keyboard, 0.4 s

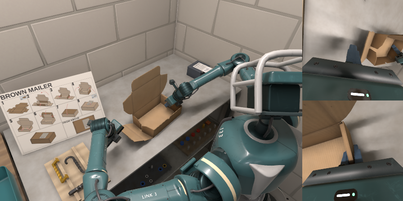R 96 805 863, -37 85 38, 73 2 69, 11. L -160 745 571, 13 89 44, 63 -42 66, 0. Base. Camera 825, 0 67 74, 100 0 0

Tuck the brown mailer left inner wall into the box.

R> x1 L> d38 r10 w42 i1 l1 z36
